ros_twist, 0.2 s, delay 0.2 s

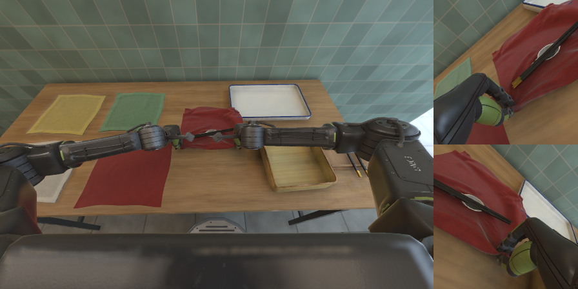R 463 -90 20, 1 -2 -100, 100 1 1, 0, tips 16 32 123, 23 45 124, 7 45 124, -10 43 56, -22 42 51. L 455 161 21, 0 -4 -100, -100 0 0, 0, tips 14 -37 125, 23 -50 125, 6 -51 125, -10 -43 56, -22 -42 51. Base. Head 0 57. Camera 93 0 585, 54 0 -84, 0 -100 0

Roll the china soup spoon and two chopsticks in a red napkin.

right_twist: {linear: {x: -0.023, y: -0.004, z: 0.004}, angular: {x: 0.00, y: 0.02, z: 0.00}}
right_gripper: {position: 0.000}
right_thumb: {thumb_x: 0.000, thumb_y: 0.000, thumb_z: 0.000}
right_index: {index_x: 0.000, index_y: 0.000, index_z: 0.000}
right_middle: {middle_x: 0.000, middle_y: 0.000, middle_z: 0.000}
right_ring: {ring_x: 0.000, ring_y: 0.000, ring_z: 0.000}
right_little: {little_x: 0.000, little_y: 0.000, little_z: 0.000}
left_twist: {linear: {x: -0.010, y: 0.000, z: -0.001}, angular: {x: 0.00, y: 0.00, z: 0.00}}
left_gripper: {position: 0.000}
left_thumb: {thumb_x: 0.000, thumb_y: 0.000, thumb_z: 0.000}
left_index: {index_x: 0.000, index_y: 0.000, index_z: 0.000}
left_middle: {middle_x: 0.000, middle_y: 0.000, middle_z: 0.000}
left_ring: {ring_x: 0.000, ring_y: 0.000, ring_z: 0.000}
left_little: {little_x: 0.000, little_y: 0.000, little_z: 0.000}
cmd_vel: {linear: {x: 0.000, y: 0.000}, angular: {z: 0.00}}
head: {pan: 0.00, tilt: 0.00}
